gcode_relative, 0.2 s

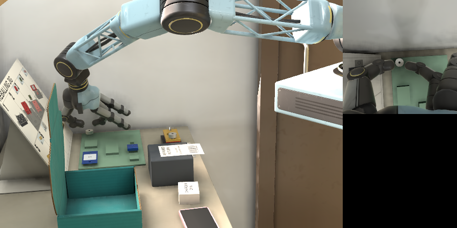R 788 403 41, 34 -35 -88, -66 -75 4, 23, tips 0 -24 158, 30 125 157, 0 22 160, -30 124 157. Camera -705 1350 642, 72 -62 -31, -66 -75 -3

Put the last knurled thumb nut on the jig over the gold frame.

G91 G1 X0.2 Y-0.7 Z-9.3 A0.0 B0.0 C0.0 S23.7
